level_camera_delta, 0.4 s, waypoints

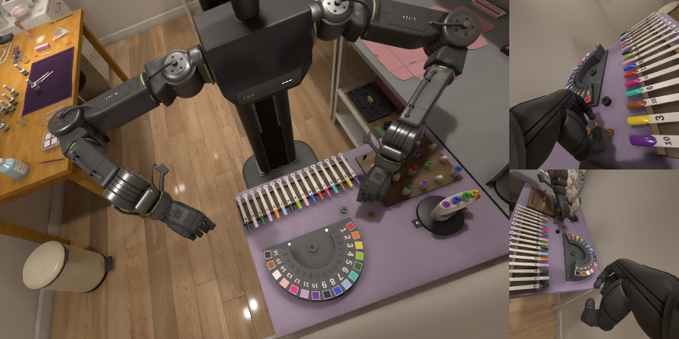R -257 595 191, 0 100 0, 91 0 -41, 10, tips 15 23 91, 15 56 91, 5 37 62, -8 34 55, -18 32 50. L 175 769 308, -5 100 -6, 60 8 80, 7, tips 14 -25 90, 15 -54 91, 5 -37 62, -9 -34 56, -18 -32 50. Base. Camera 809, -18 86 48, 98 20 0

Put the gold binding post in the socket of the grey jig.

R500500500500500500501t500500500i500500500m499500500r500500500l500500500 L500505500500500500498t500498500i500502500m501500500r500500500l500500500 B500500500
